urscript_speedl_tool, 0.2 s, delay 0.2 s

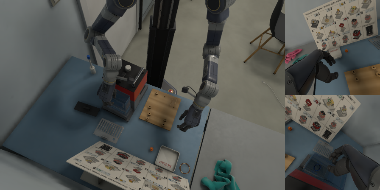R -125 869 445, 10 98 20, -46 22 -86, 15, tips 15 31 125, 24 61 126, 6 61 125, -10 41 64, -22 40 57. L 233 924 345, -30 95 7, 21 0 98, 29, tips 15 -25 125, 24 -69 125, 7 -69 125, -10 -40 66, -21 -39 60. Base. Camera 1068, 3 88 48, 100 -4 0

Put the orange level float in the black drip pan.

speedl(in_tool([0.001, -0.020, -0.073, 0.00, 0.00, 0.00]), a=5) # right
rq_move(215) # right
set_thumb([0.000, 0.000, 0.000]) # right
set_index([0.000, 0.000, 0.000]) # right
set_middle([0.000, 0.000, 0.000]) # right
set_ring([0.000, 0.000, 0.000]) # right
set_little([0.000, 0.000, 0.000]) # right
speedl(in_tool([0.000, 0.000, 0.000, 0.00, 0.00, 0.00]), a=5) # left
rq_move(178) # left
set_thumb([0.000, 0.000, 0.000]) # left
set_index([0.000, 0.000, 0.000]) # left
set_middle([0.000, 0.000, 0.000]) # left
set_ring([0.000, 0.000, 0.000]) # left
set_little([0.000, 0.000, 0.000]) # left
set_base([0.000, 0.000, 0.00])
